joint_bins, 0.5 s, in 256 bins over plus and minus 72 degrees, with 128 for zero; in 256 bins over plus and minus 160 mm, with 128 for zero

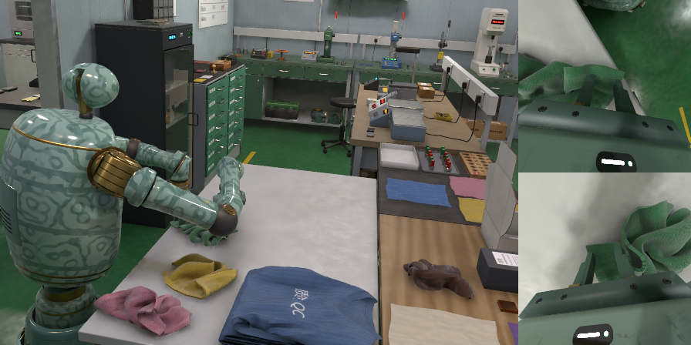R joints 68 26 -60 93 107 -130 6, 526 -134 824, 0 0 -100, -99 -11 0, 36. L joints 77 14 -82 106 109 -120 123, 410 2 824, -1 -1 -100, 12 99 -1, 34. Torso joints 250. Base. Camera -405 -1433 1599, 59 73 -34, 79 -62 5

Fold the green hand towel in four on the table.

126 127 128 127 125 130 126 82 126 128 128 127 125 129 126 78 128 128 128 128
